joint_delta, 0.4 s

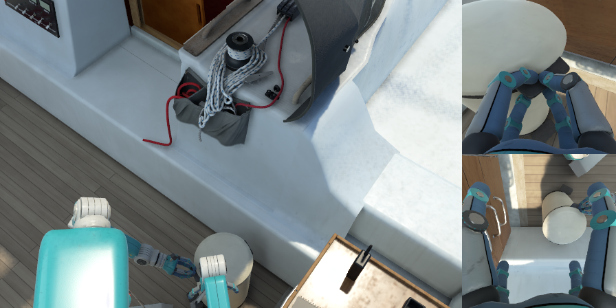R joints 104 25 -66 95 95 -97 2, 418 21 773, 0 0 -100, 0 100 0, 126, tips 0 -73 123, 72 0 123, 0 72 123, -72 0 123. L joints -11 25 -27 83 -156 -19 -53, 353 263 356, 89 -31 -33, -1 -74 67, 9, tips 0 9 123, 11 0 123, 0 -13 124, -13 0 125. Torso joints 187. Camera 376 -470 2248, 9 56 -82, 99 -13 2

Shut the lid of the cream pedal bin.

R500500500499500500500500 L501503498500501510502520t500513499i513500500m500492499r493500499
